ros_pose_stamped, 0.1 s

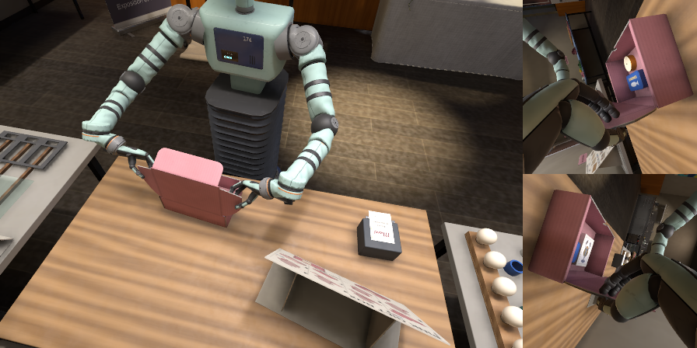R 580 -166 948, 60 49 -63, -64 77 0, 6, tips 13 33 101, 18 47 103, 3 57 105. L 586 161 949, 59 -51 -63, 66 75 0, 16, tips 13 -26 103, 18 -53 105, 3 -57 105. Base. Camera 1020 353 1689, -60 -16 -78, -29 96 4
right_pose: {position: {x: 0.5801, y: -0.1662, z: 0.9485}, orientation: {x: -0.307, y: 0.849, z: 0.145, w: 0.405}}
right_gripper: {position: 0.0062}
right_thumb: {thumb_x: 0.0130, thumb_y: 0.0333, thumb_z: 0.1014}
right_index: {index_x: 0.0175, index_y: 0.0472, index_z: 0.1030}
right_middle: {middle_x: 0.0035, middle_y: 0.0571, middle_z: 0.1048}
left_pose: {position: {x: 0.5858, y: 0.1615, z: 0.9492}, orientation: {x: 0.319, y: 0.844, z: -0.150, w: 0.403}}
left_gripper: {position: 0.0162}
left_thumb: {thumb_x: 0.0129, thumb_y: -0.0261, thumb_z: 0.1033}
left_index: {index_x: 0.0178, index_y: -0.0527, index_z: 0.1048}
left_middle: {middle_x: 0.0033, middle_y: -0.0572, middle_z: 0.1047}
base: {forward: 0.0000, left: 0.0000, turn_left: 0.000}

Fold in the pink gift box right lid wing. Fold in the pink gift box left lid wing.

right_pose: {position: {x: 0.5684, y: -0.1647, z: 0.9483}, orientation: {x: -0.252, y: 0.861, z: 0.124, w: 0.424}}
right_gripper: {position: 0.0000}
right_thumb: {thumb_x: 0.0150, thumb_y: 0.0463, thumb_z: 0.0974}
right_index: {index_x: 0.0175, index_y: 0.0402, index_z: 0.1010}
right_middle: {middle_x: 0.0034, middle_y: 0.0481, middle_z: 0.1028}
left_pose: {position: {x: 0.5741, y: 0.1590, z: 0.9490}, orientation: {x: 0.268, y: 0.856, z: -0.132, w: 0.422}}
left_gripper: {position: 0.0083}
left_thumb: {thumb_x: 0.0139, thumb_y: -0.0342, thumb_z: 0.1013}
left_index: {index_x: 0.0178, index_y: -0.0477, index_z: 0.1028}
left_middle: {middle_x: 0.0033, middle_y: -0.0542, middle_z: 0.1037}
base: {forward: -0.0002, left: 0.0000, turn_left: 0.000}
